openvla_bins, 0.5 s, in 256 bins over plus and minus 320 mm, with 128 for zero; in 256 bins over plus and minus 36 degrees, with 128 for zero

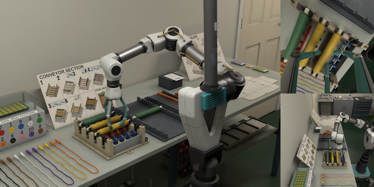R -129 150 2013, -1 92 39, 67 30 -68, 52, tips 0 -33 199, 28 16 199, -28 16 199. Base. Camera 1033, 1 -92 -39

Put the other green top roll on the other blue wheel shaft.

153 106 162 128 128 128 77 128 128 128 128 128 128 128 128 128 128 128 128
